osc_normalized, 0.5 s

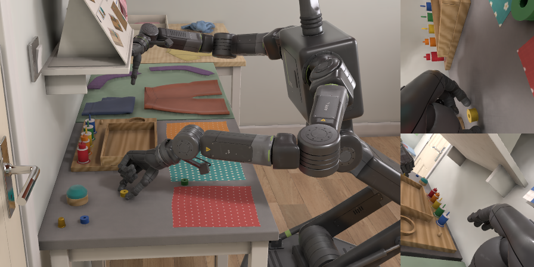R 641 -258 910, 27 50 -82, 39 72 57, 96, tips 15 -12 123, 21 106 124, 4 106 125, -13 107 122, -28 104 102. L 635 372 793, 65 28 -71, -39 92 0, 19, tips 15 -23 124, 15 -71 125, 6 -43 74, -10 -40 66, -21 -39 59. Base. Camera 580 1683 1478, -9 -92 -38, -99 10 0

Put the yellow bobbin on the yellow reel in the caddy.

[0.000, 0.000, 0.000, 0.000, 0.000, 0.000, -1.00, 0.000, 0.000, 0.000, 0.000, 0.000, 0.000, 0.000, 0.000, 0.000, 0.000, 0.000, 0.000, 0.000, 0.000, 0.000, 0.000, 0.000, 0.000, 0.000, 0.000, 0.000, 1.00, 0.004, -0.069, -0.006, 0.006, 0.064, -0.004, 0.000, 0.000, -0.020, 0.000, 0.000, -0.019, -0.002, 0.000, -0.012, 0.000, 0.000, 0.000]
